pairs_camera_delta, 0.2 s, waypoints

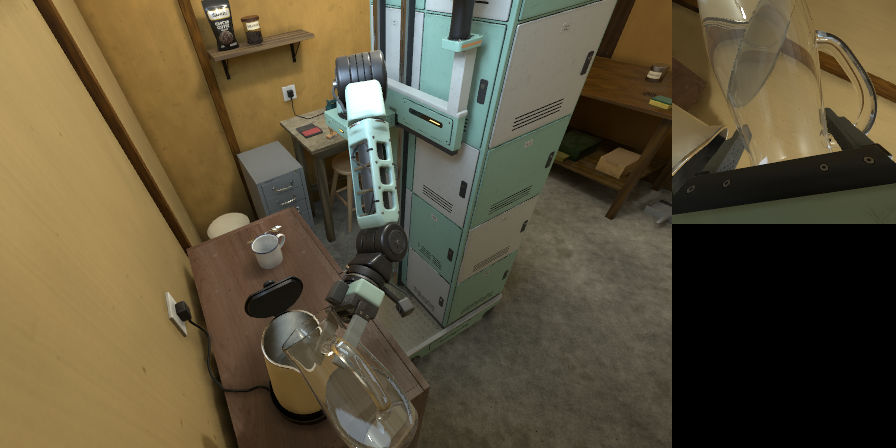R -11 208 505, -44 77 -47, 36 -33 -87, 102. Camera 777, -10 -74 -66

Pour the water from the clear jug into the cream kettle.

position x=+0 y=-3 z=-3 rotation rx=-1.4 ry=+0.7 rz=-0.5 grip=-10
